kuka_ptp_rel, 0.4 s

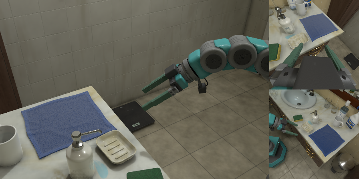R joints -3 -3 4 16 0 25 -11, 528 5 932, 75 16 -64, 20 -98 -1, 80. Torso joints 109. Camera 399 689 1457, 19 -79 -58, -97 -24 0

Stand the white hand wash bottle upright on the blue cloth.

PTP_REL {A1 -5.66, A2 -0.12, A3 -3.91, A4 1.38, A5 5.10, A6 -3.54, A7 3.87}
